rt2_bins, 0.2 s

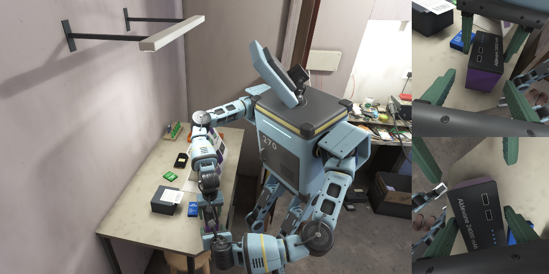R 466 11 73, -1 2 -100, 95 -33 -1, 72. L 498 85 79, -28 -82 -50, -95 32 -1, 76. Base. Camera 833 641 973, -40 -73 -55, -87 49 -1

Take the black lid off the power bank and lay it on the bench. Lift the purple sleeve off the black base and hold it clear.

0 128 128 134 128 128 128 87 128 128 128 128 128 128 79 128 128 128
